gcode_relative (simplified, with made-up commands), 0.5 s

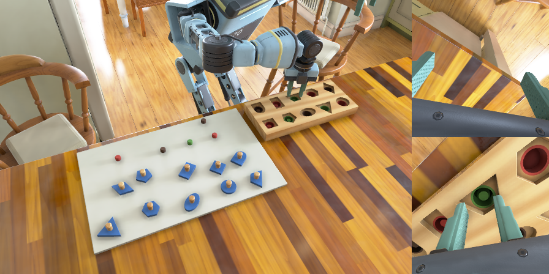R 503 -132 62, -1 0 -100, 73 68 0, 33. L 487 291 246, 0 0 -100, 0 100 0, 110. Base. Camera 951 -1018 853, -49 46 -74, 69 73 0

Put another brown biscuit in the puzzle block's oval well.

T1 G91 G1 X-31.1 Y-101.7 Z12.2 A0.1 B-0.2 C-7.7 S33.2
